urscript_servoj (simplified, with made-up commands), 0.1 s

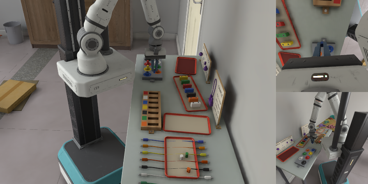R joints -74 25 138 -2 17 106, 160 330 92, 1 -1 -100, -51 -86 0, 9. Torso joints 522. Base. Camera 1222 -523 846, -68 47 -56, 57 82 0
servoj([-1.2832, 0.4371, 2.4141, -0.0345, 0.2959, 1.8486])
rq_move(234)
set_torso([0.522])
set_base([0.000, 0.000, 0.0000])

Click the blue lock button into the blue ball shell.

servoj([-1.4346, 0.4429, 2.4327, -0.0005, 0.2686, 2.0211])
rq_move(254)
